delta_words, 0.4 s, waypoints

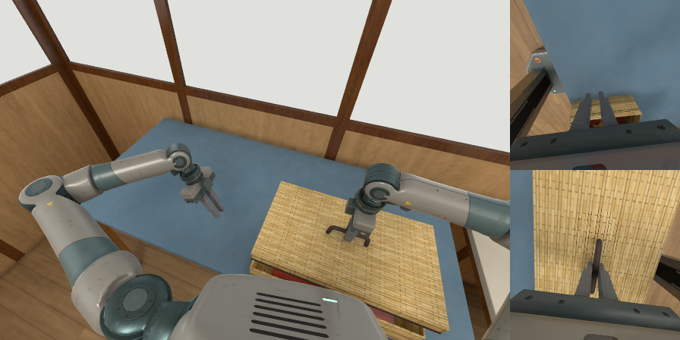R 300 665 355, 1 100 2, -37 2 -93, 14. L -128 717 474, 39 91 -16, 35 1 94, 19. Base. Camera 1658, 1 72 69, 100 -1 0

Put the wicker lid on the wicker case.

R left 15 down 16 near 18 tipaway 0 close 14 L right 0
